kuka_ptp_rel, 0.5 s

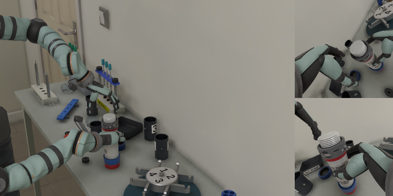R joints 8 12 -24 94 34 -34 67, 478 -38 936, 24 83 -50, 96 -27 0, 41, tips 13 13 104, 17 67 105, 4 67 105. L joints 70 35 -78 102 62 -84 102, 474 22 1013, -1 0 -100, -98 21 1, 72, tips 12 3 104, 18 -82 106, 3 -81 105. Torso joints 385. Base. Camera 131 -1403 1712, 31 86 -41, 94 -34 -2

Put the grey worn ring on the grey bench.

R: PTP_REL {A1 -0.03, A2 -0.03, A3 -0.01, A4 0.00, A5 -0.05, A6 0.02, A7 -0.01}
R: GRIP(26.2)
L: PTP_REL {A1 0.82, A2 -7.62, A3 -0.65, A4 -8.41, A5 -1.63, A6 6.54, A7 -9.37}
L: GRIP(59.5)
L: SET_thumb({thumb_x 0.3, thumb_y -8.0, thumb_z 0.1})
L: SET_index({index_x 0.0, index_y 5.5, index_z 0.8})
L: SET_middle({middle_x 0.0, middle_y 6.2, middle_z 0.8})
